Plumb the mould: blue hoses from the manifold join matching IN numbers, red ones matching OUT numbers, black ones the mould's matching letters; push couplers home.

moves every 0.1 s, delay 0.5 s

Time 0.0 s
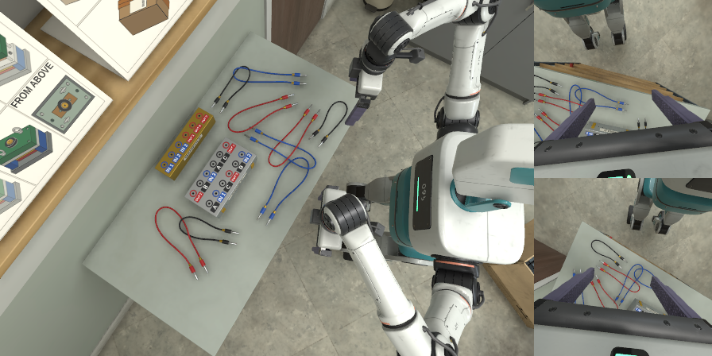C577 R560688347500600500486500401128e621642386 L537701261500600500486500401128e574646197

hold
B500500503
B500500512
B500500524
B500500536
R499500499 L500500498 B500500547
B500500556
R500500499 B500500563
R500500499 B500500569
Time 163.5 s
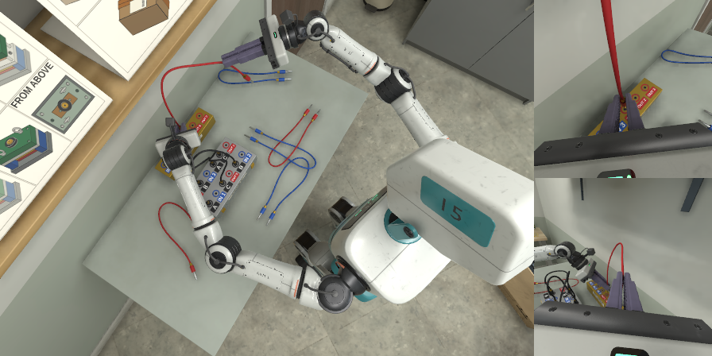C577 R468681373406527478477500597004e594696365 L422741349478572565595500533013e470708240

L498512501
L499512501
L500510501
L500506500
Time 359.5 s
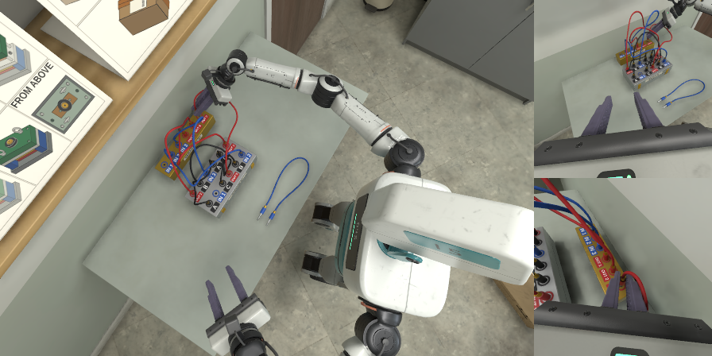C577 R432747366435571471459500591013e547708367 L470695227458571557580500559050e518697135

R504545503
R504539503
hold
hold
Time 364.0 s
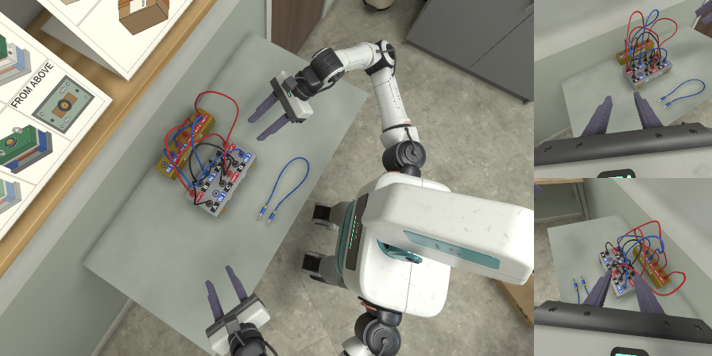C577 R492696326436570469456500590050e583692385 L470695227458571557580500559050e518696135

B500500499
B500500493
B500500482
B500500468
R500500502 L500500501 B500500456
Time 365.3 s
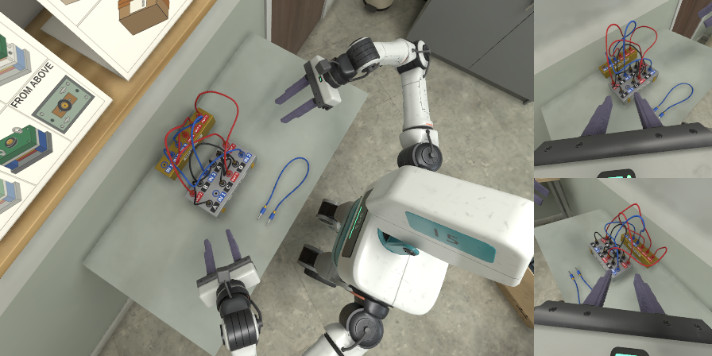C577 R512695344431570482475500597050e608692385 L468695254471571565591500541050e499696152

B500500445
B500500456
B500500467
B500500480
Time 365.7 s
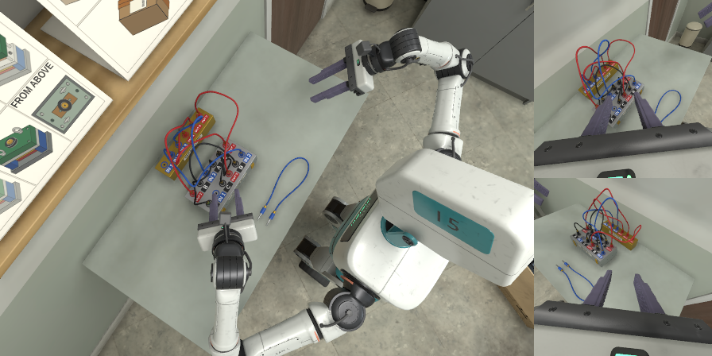C577 R536695361429570498498500600050e639692379 L473695283486571569598500520050e479696176

R499500499 L499500499
R498500499 L499500498
hold
hold
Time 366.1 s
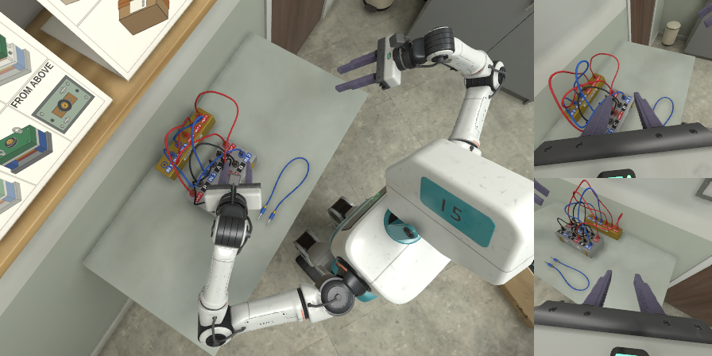C577 R555695369429570509513500599050e661692370 L480695302497571571600500504050e469696198

hold
hold
hold
R499502498500502499500
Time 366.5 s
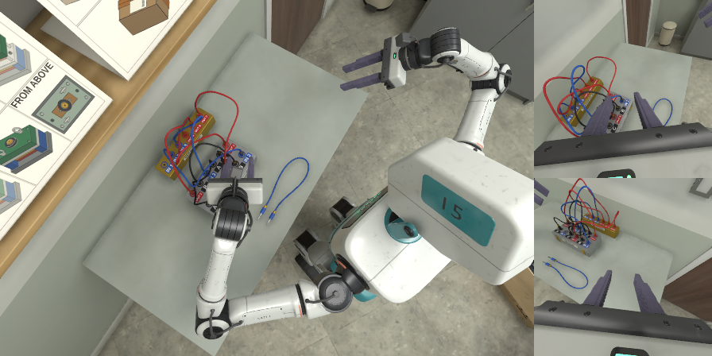C577 R557695370430570511515500599050e665692368 L481695304499571571600500502050e467696202

R497504496499504498500
R493507492499507495500
R490510489498510493500
R488512486497513492500
R488514484497515491500
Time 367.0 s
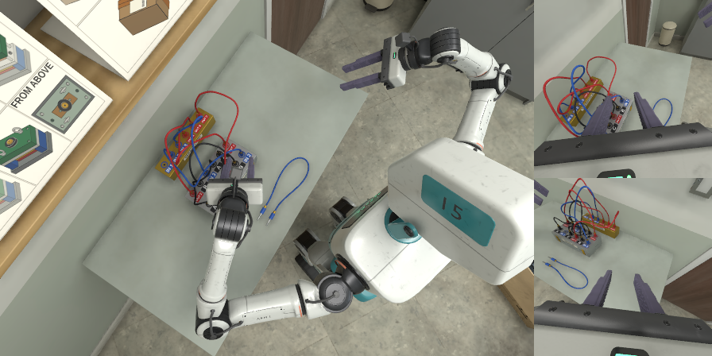C577 R557695370430570511515500599050e665692368 L481695304499571571600500502050e467696201

R488514483497515491500
R487514482496515491500
R487515482495516492500
R487515482494516492500
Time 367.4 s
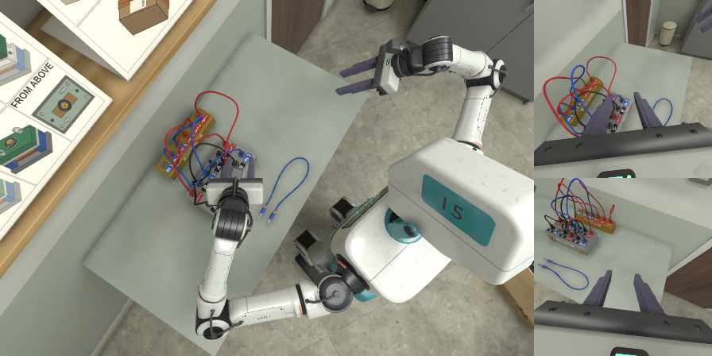C577 R554698367436575517526501597050e658689370 L481695304499571571600500502050e467696202

R487514482494515492500e463483494
R487513481494515492500e468478491
R488513481493515493500e469482490
R487514480493515494500e471485489
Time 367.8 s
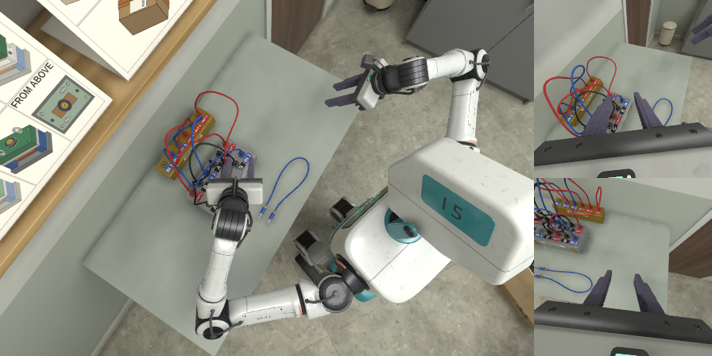C577 R549704359452584525547500588050e641682372 L481695304499571571600500502050e467696202

R487515480492515494500e474486488
R487513480492515495500e473491488
R487513480492515495500
R486513479491515495500
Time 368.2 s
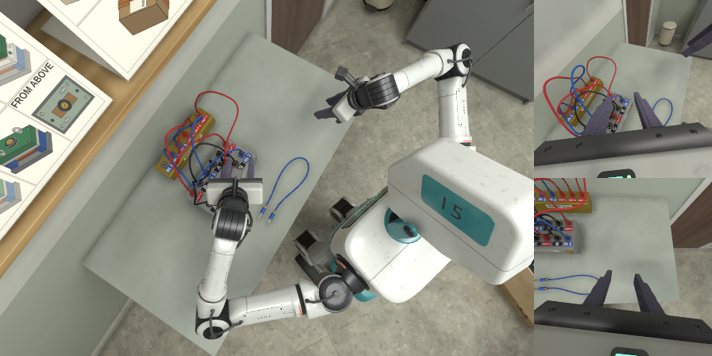C577 R543711351470591527567500574050e624674369 L481695304499571571600500502050e467696202

R486513479491515496500
R486513479491515497500
R485514479491515497500
R485513479490515497500
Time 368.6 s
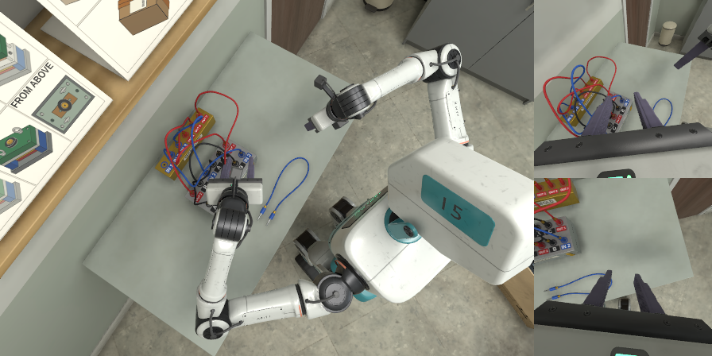C577 R537717342484596522582500557050e611669364 L481695304499571571600500502050e467697202

R485513479490515498500
R484513479490516499500
R484513478490516500500
R484512478490515500500
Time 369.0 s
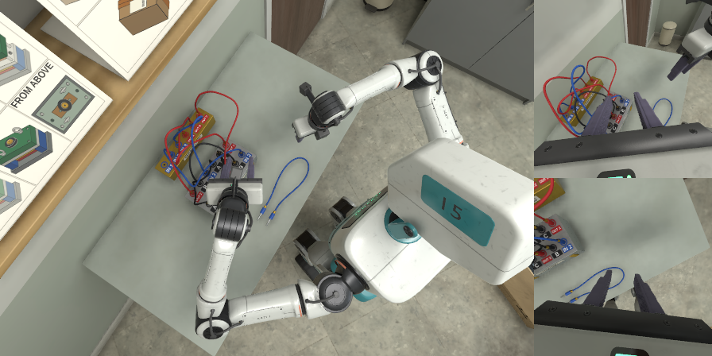C577 R532723333495599511593500536050e600670360 L481695304499571571600500502050e467697202

R483512479490515501500
R483512479490515501500
R483512479490515502500
R482511479491515502500
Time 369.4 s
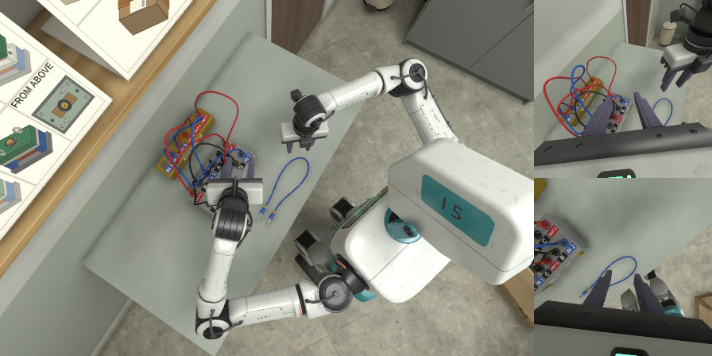C577 R525728323500600497599500512050e592674357 L481695304499571571600500502050e467697202

R484510481492513502500
R486509484493511502500
R491507489494508502500
R495504493496505502500
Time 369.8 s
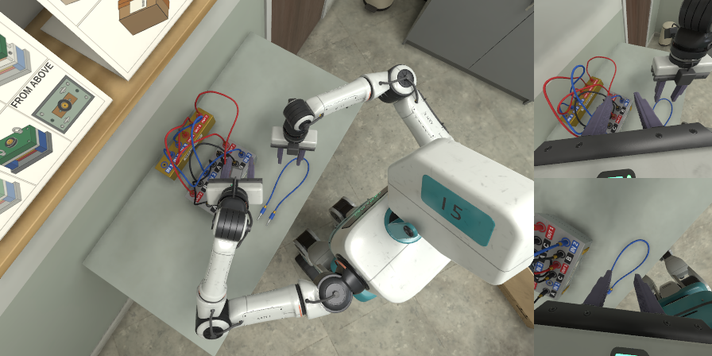C577 R518734314498598482599500489050e587679355 L481695304499571571600500502050e467697202

R497501497499503501500
R499500499500501500500
hold
hold
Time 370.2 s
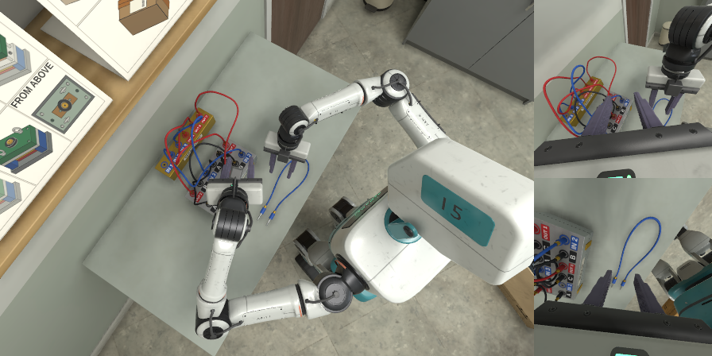C577 R511738305491595471595500469050e585684355 L481695304499571571600500502050e467697202

R501500503500498500525
R501500506500495500500
R502500512500491500500
R504500516500488500500
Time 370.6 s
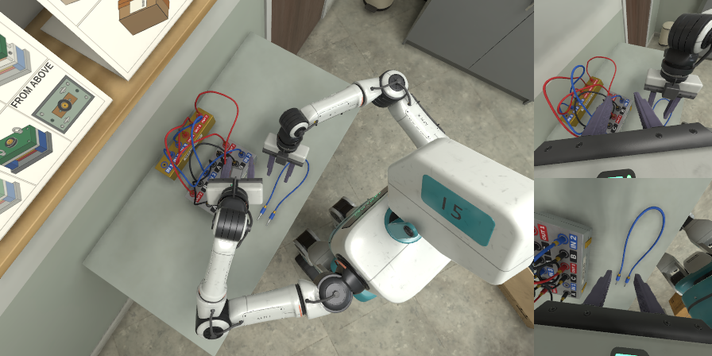C577 R509739303488594468593500464050e585685355 L481695304499571571600500502050e467697202

R505500518500487500500
R505500518500487500500
R503500513500490500500
R502500508500494500500
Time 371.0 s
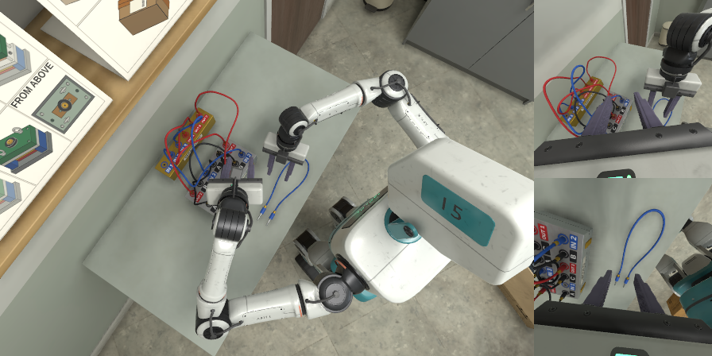C577 R509740305489594468594500467052e585686356 L481695304499571571600500502050e467697202

hold
R500500501
hold
hold
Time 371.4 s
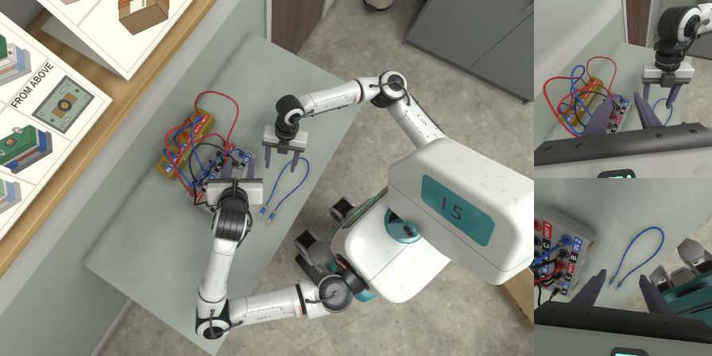C577 R511739312495594466599500486075e586688356 L481695304499571571600500502050e467697202

R499508498500500500460
R499519494500499500460
R499534490500500500460
R498544487
R498547487500500500500
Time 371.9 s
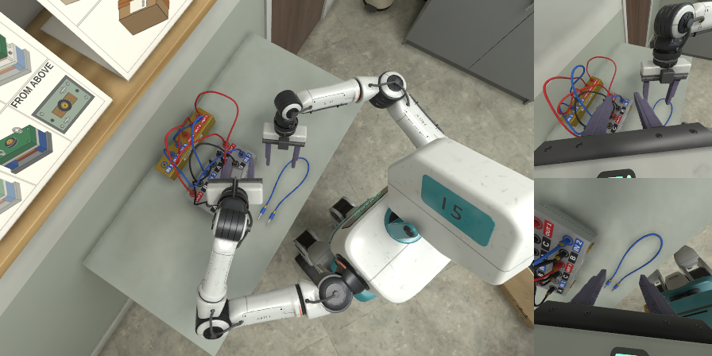C577 R512739314497594466600500491075e586688356 L481695304499571571600500502050e467697202

R499544489500500500476
R499536494
R500527497
R500516499
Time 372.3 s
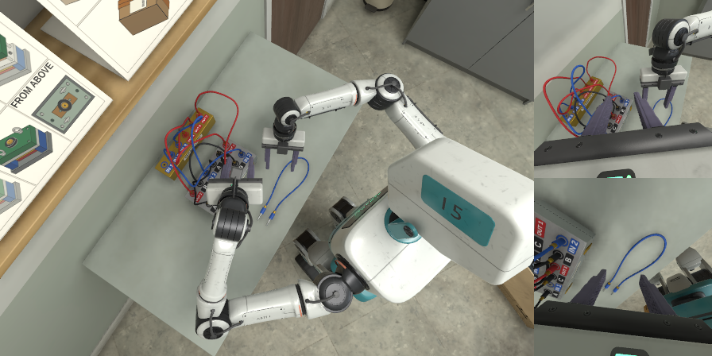C577 R511748312497594466600500492075e585692356 L481695304499571571600500502050e467697202

R500508500
hold
R500502500500500500470
hold
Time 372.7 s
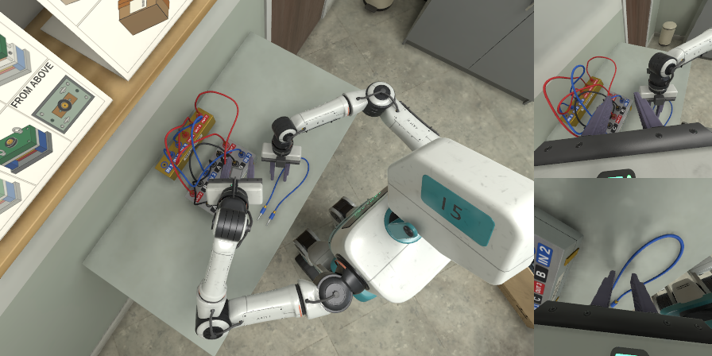C577 R511767307498594466600499491035e583701355 L481695304499571571600500502050e467697202

hold
hold
hold
hold
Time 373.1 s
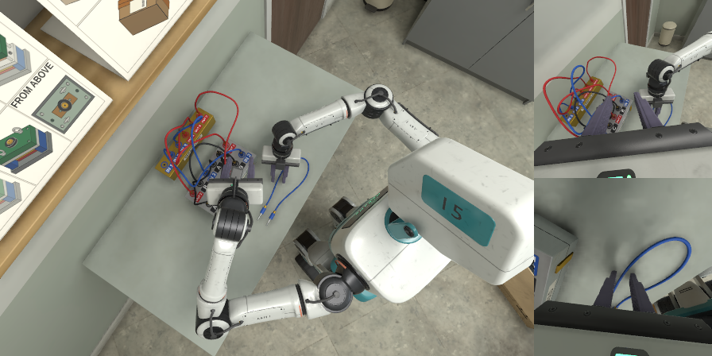C577 R511771307497594466600500491030e583704355 L481695304499571571600500502050e467697202

R500500500501499500500
R500498500
R501492501501498500500
R501486502502497500500
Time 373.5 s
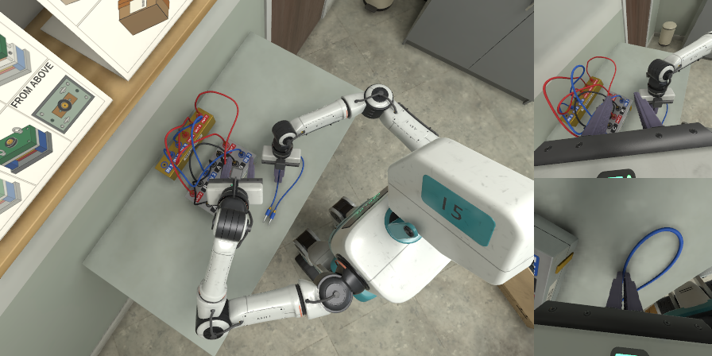C577 R511771307497594466600500491005e583704355 L481695304499571571600500502050e467697202

R502481503503496500500
R502478503504496500500
R502473504505495500500
R502469505505493501500
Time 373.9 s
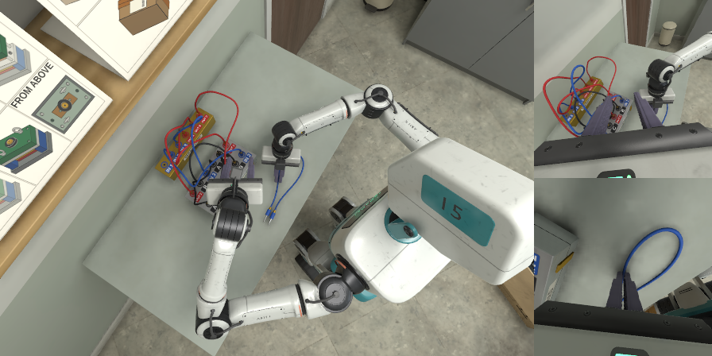C577 R511771307497594466600500492005e583703355 L481695304499571571600500502050e467697202

R503464507506491501500
R504460508508490502500
R505455509509490502500
R505452511509489503500
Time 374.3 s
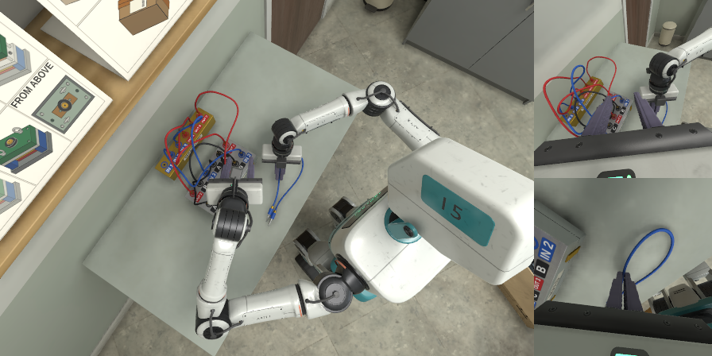C577 R511763308499596470600501497005e583698355 L481695304499571571600500502050e467697202

R505449512510487503500
R505448512510487503500
R505447512510487504500
R506448513511486505500
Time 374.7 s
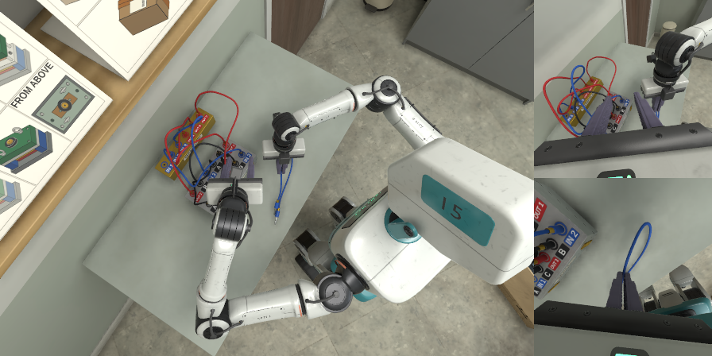C577 R513747311499598480599503510005e582687353 L481695304499571571600500502050e467697202

R506448515511486505500e514466491
R505448515511486505500e517464489
R505448514511486505500e519465487
R504449513510486506500e520468487
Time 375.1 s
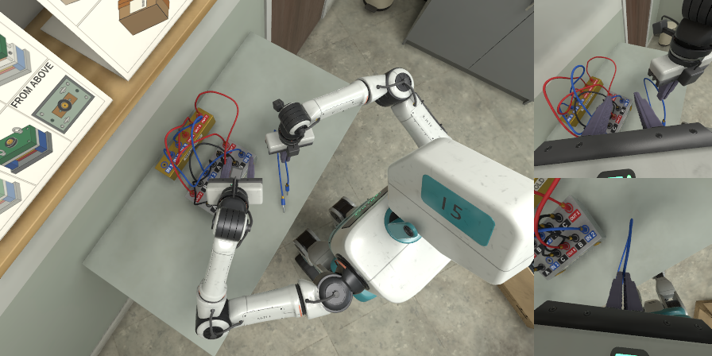C577 R515725316497600494596505529005e584674350 L481695304499571571600500502050e467697202

R503452512509485506500e518476490
R503455511509485506500e516482493
R502457511508485506500e519482493
R502458510507484506500e519483493
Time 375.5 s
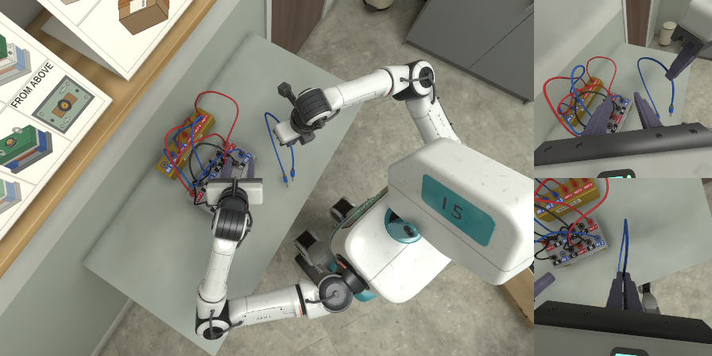C577 R517705322490599507588506547005e590659346 L481695304499571571600500502050e467696201

R501460508506483507500
R500463508506483507500 L500501500500500500506
R500466507505483506500 L503504501500501500500
R499468506504483506500 L506508502500503500500
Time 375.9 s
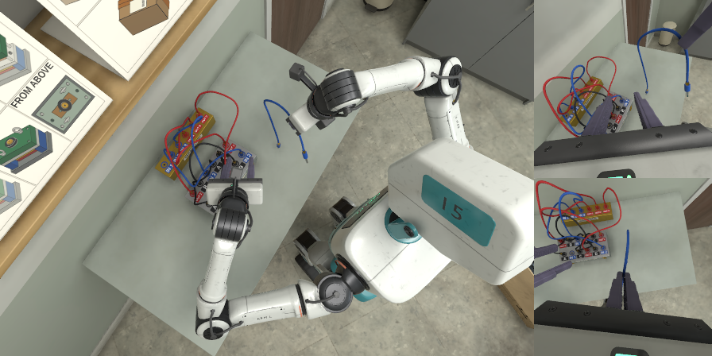C577 R519681328476595519573504569005e598648341 L481695304499571571600500502050e467696201

R498470505503482506500 L512515504500506500500
R498473504503482506500 L518523505500508500500
R499476503502484506500 L523530506500510500500
R499478502502485506500 L525532507500511500500
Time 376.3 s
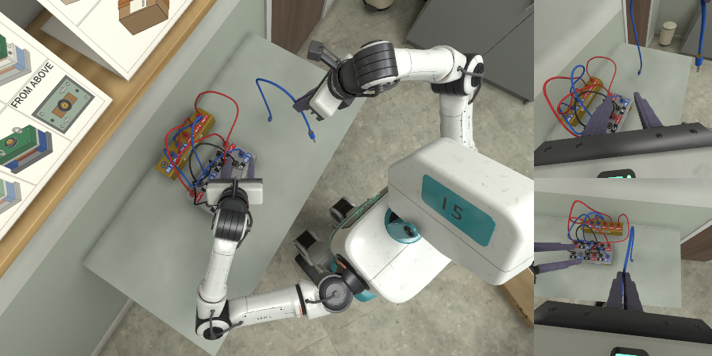C577 R519663332462590520553503585005e605642340 L481695304499571571600500502050e467697201

R499481502502487505500 L524530507500511500500
R499484502501489504500 L520526506500510500500
R499487501501490503500 L514518504500507500500
R499489501501491503500 L509511502500504500500
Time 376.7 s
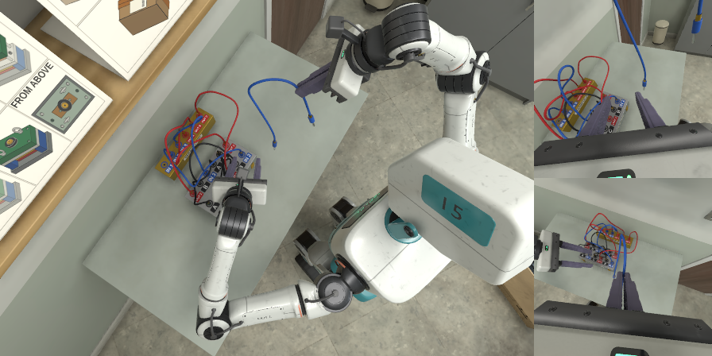C577 R519650334450586512527502596005e607641341 L486702306504571571600500494056e468699200

R499490500501493502500 L504505500
R500492500501495502500 L501501500
R500495500
R500497501500499501500
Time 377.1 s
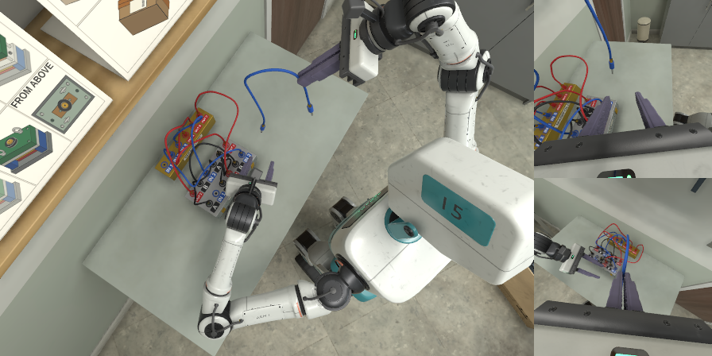C577 R519641335442581503507502600005e608641341 L496715309515571569598500478056e468704200

hold
hold
L500500500
hold
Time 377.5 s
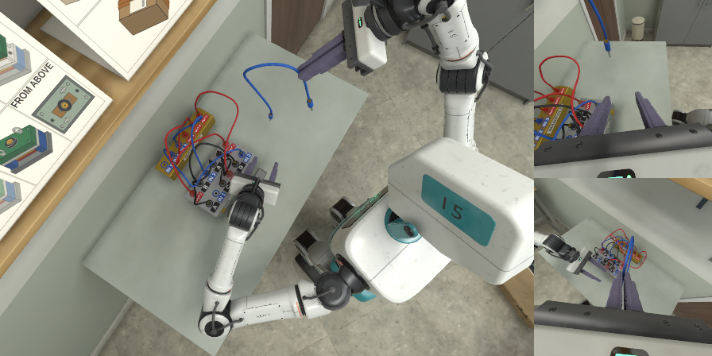C577 R518637335439579497496500600005e607641340 L499718309518571568597500474056e468706200

hold
hold
hold
hold
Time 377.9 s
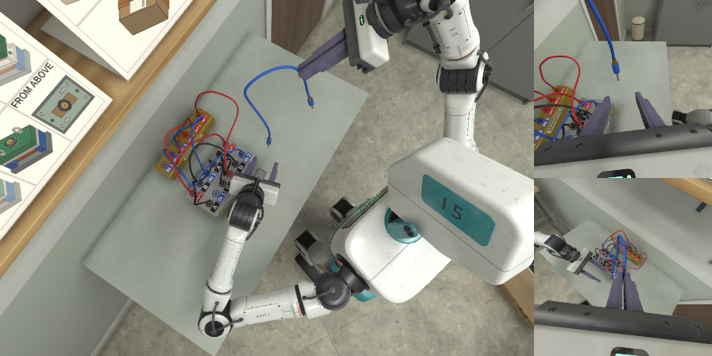C577 R518636335439579497495500600005e607641340 L499718309518571568597500474056e468706200

hold
hold
hold
hold
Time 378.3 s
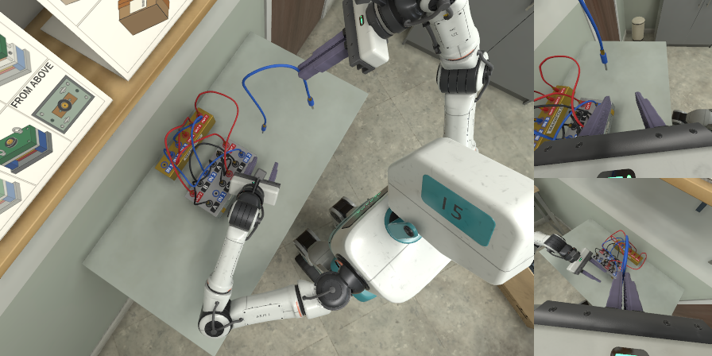C577 R518636335439579497495500600005e607641340 L499718309518571568597500474056e468706200

hold
hold
hold
hold
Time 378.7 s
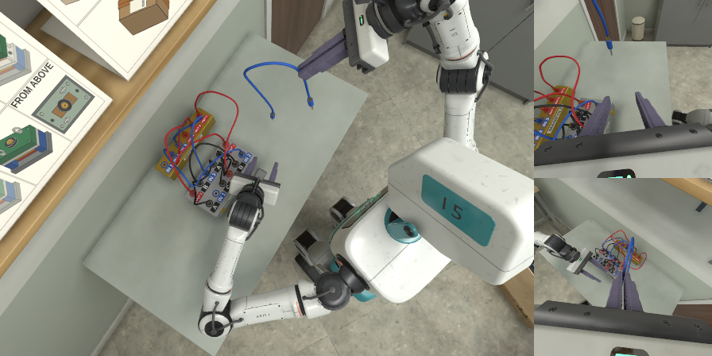C577 R518636335439579497495500600005e607641340 L499718309518571568597500474056e468706200

hold
hold
hold
hold
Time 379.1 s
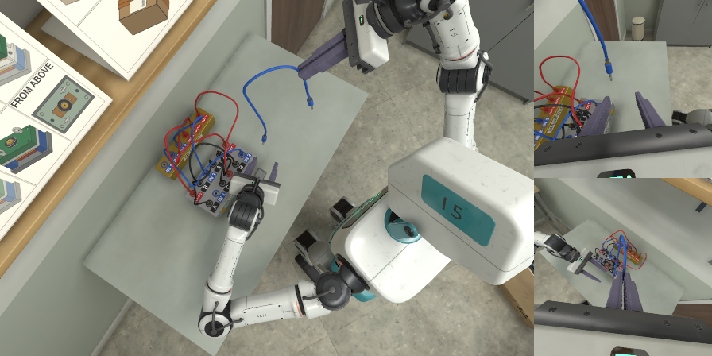C577 R518636335439579497495500600005e607641340 L499718309518571568597500474056e468706200

hold
hold
hold
hold
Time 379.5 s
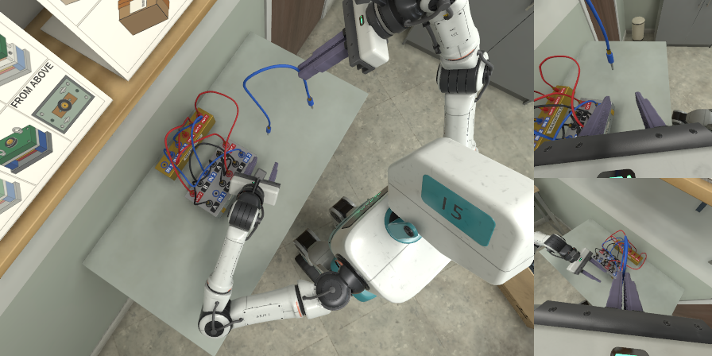C577 R518636335439579497495500600005e607641340 L499718309518571568597500474056e468706200

hold
hold
hold
hold
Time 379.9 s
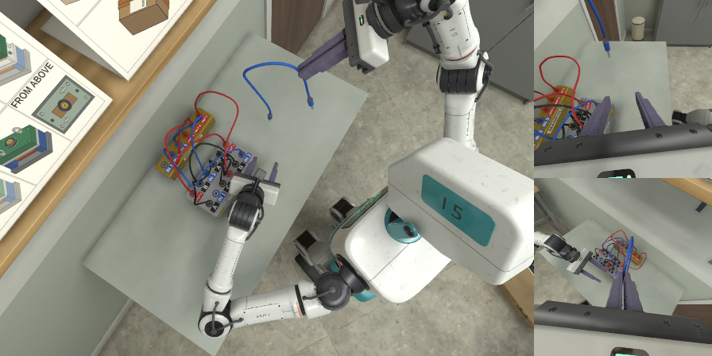C577 R518636335439579497495500600005e607641340 L499718309518571568597500474056e468706200

hold
hold
R501499504 L500499501500500500503
R501499509 L499497503
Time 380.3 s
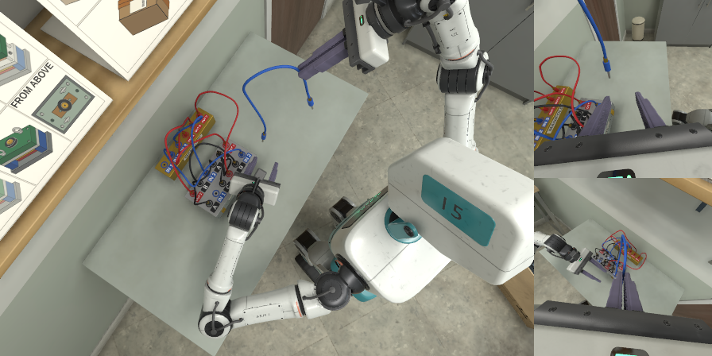C577 R518636335439579497495500600005e607641340 L499718309518571568597500474056e468706200

R499500511 L498494506499500501500
R497501510 L498492508498500502500
R496500506 L498491509498500502500
R496500501 L498490509499500502500
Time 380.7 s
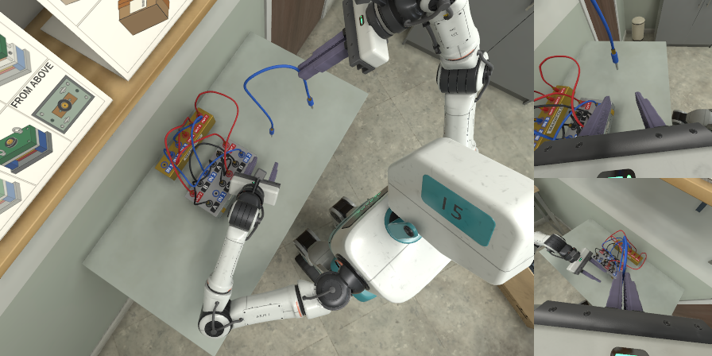C577 R518636335439579497495500600005e607641340 L499718309518571568597500474056e468706200

R497500496 L498490508499500502500
R499500492 L498490508498500502500
R501499490 L497491509498500502500
R504499490 L497491509499500502500
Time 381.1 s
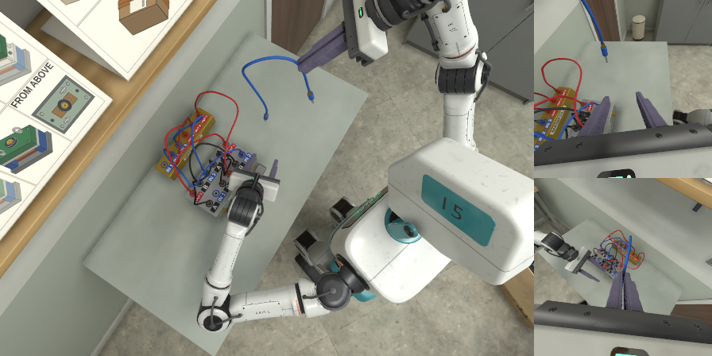C577 R518636339439579497495500600005e606641340 L498715312517572567597501474059e467705205

R504499493 L498493506
R504499497500499500500 L499496504
R502500499
hold
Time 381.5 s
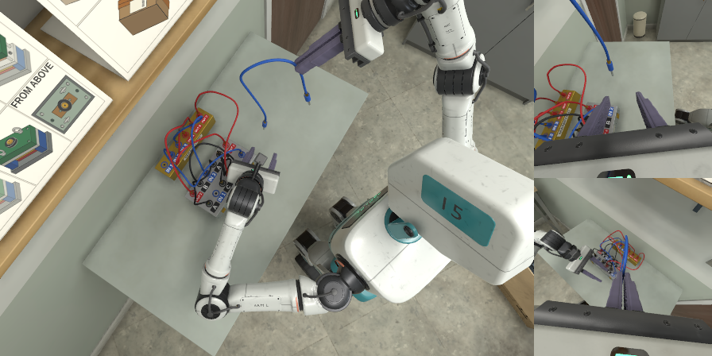C577 R517636338439579497495500600005e605641339 L497711316515574565597503474059e466702212

hold
hold
hold
hold
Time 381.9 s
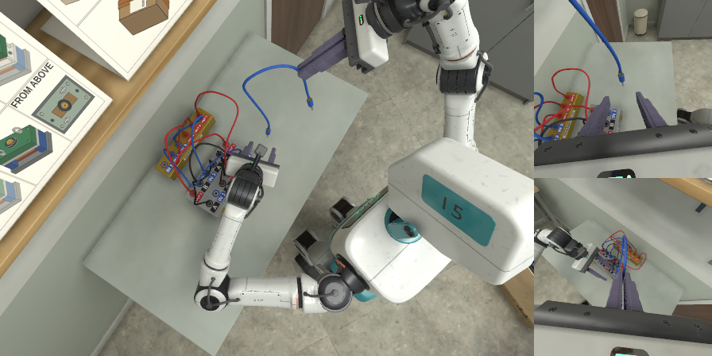C577 R518636335439579497495500600005e607641340 L496708318514575565596505474059e466700217

hold
hold
hold
hold
